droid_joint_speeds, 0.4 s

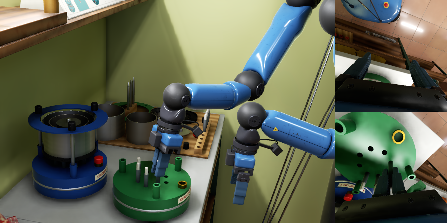R joints -46 35 66 -3 -89 13, 507 212 127, 17 12 -98, -55 84 0, 12. L joints 6 -25 135 0 -106 -6, 281 235 100, 6 0 -100, 0 100 0, 94. Torso joints 731. Base. Camera 429 1271 719, 5 -93 -36, -100 -8 5

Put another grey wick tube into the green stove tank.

[0.00, -0.01, -0.07, 0.00, 0.07, 0.00, 1.00, 0.00, 0.00, 0.00, 0.00, 0.00, 0.00, 0.00, 0.000, 0.000, 0.000, 0.000]
